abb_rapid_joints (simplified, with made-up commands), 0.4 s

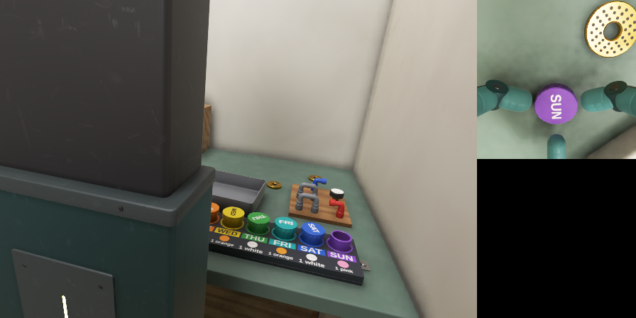R joints -69 11 109 -32 -93 -135, 272 336 17, 0 0 -100, -97 -24 0, 50, tips 0 -34 138, 29 17 137, -29 17 137. Torso joints 695. Base. Camera -356 -202 317, 93 19 -31, 23 -97 9
MoveAbsJ [-68.8,10.6,108.7,-31.5,-93.0,-134.7], v10, fine, tool0;
g_MoveTo 49.9;
Set_thumb [0.0,-33.6,137.6];
Set_index [28.7,16.6,137.5];
Set_middle [-28.7,16.6,137.5];
Set_torso [695.3];
Set_base [0.0,0.0,0.0];

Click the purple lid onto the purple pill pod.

MoveAbsJ [-68.8,10.2,108.0,-31.6,-92.0,-134.0], v10, fine, tool0;
g_MoveTo 50.2;
Set_thumb [0.0,-33.3,137.3];
Set_index [28.8,16.9,137.6];
Set_middle [-29.2,17.1,137.6];
